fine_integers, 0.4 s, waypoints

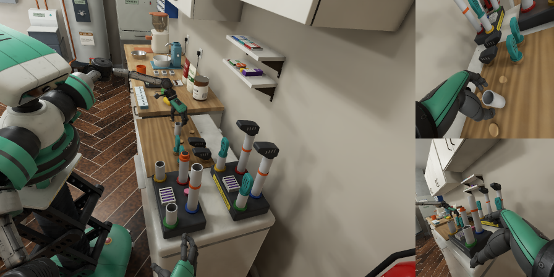R 516 -286 178, -35 82 -45, 71 55 45, 96, tips 15 -12 123, 21 106 124, 4 106 125, -13 107 122, -28 104 102. L 446 520 101, 0 0 -100, -87 49 0, 54, tips 15 -12 125, 24 -82 126, 6 -80 126, -10 -40 66, -21 -39 60. Base. Camera 551 -626 857, 6 80 -60, 99 2 12
51574,-28575,17796,-6975,-20901,-10197,9600,1496,-1208,12305,2110,10566,12424,397,10633,12532,-1253,10669,12162,-2812,10437,10222,44637,52000,10141,15789,-27157,-40,5445,1508,-1168,12482,2381,-8184,12576,597,-8043,12563,-1009,-4040,6599,-2122,-3927,5965,0,0,0

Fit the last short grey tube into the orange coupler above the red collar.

51583,-28558,17798,-6975,-20900,-10196,9600,1492,-1201,12307,2112,10562,12425,393,10631,12533,-1256,10666,12164,-2813,10435,10223,44647,52010,7633,15853,-27122,-42,3199,1497,-2109,12483,2382,-6932,12579,597,-6942,12563,-1012,-4038,6601,-2163,-3922,5911,9,-4,-2
